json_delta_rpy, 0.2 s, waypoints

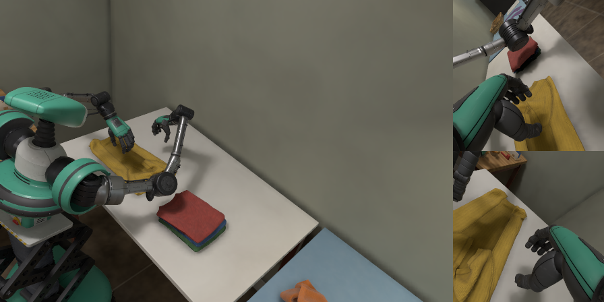R 592 -123 154, 0 5 -100, 9 100 5, 52, tips 15 13 125, 21 80 125, 4 81 125, -12 81 122, -28 82 110. L 400 -56 157, 8 -7 -99, 8 99 -7, 52, tips 15 -13 125, 21 -80 125, 4 -80 125, -13 -81 122, -28 -83 109. Base. Camera -484 -974 1197, 72 33 -61, 54 -82 18

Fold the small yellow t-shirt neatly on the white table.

{"right": {"position": {"x": 3.2, "y": -28.7, "z": -0.2}, "rotation": {"roll": 0.2, "pitch": 0.2, "yaw": 0.0}, "thumb": {"thumb_x": -0.2, "thumb_y": -0.6, "thumb_z": -0.1}, "ring": {"ring_x": 0.0, "ring_y": 0.2, "ring_z": 0.0}, "little": {"little_x": 0.1, "little_y": 0.2, "little_z": 0.0}}, "left": {"position": {"x": -3.7, "y": -22.4, "z": 0.0}, "rotation": {"roll": -1.0, "pitch": -0.1, "yaw": 0.0}, "thumb": {"thumb_x": 0.0, "thumb_y": 0.7, "thumb_z": -0.3}, "index": {"index_x": 0.0, "index_y": 0.2, "index_z": 0.0}, "middle": {"middle_x": -0.2, "middle_y": -0.5, "middle_z": -0.2}, "ring": {"ring_x": -0.3, "ring_y": -0.5, "ring_z": 0.0}, "little": {"little_x": 0.2, "little_y": 0.8, "little_z": -0.4}}, "base": {"forward": 0.0, "left": 0.1, "turn_left": 0.0}}
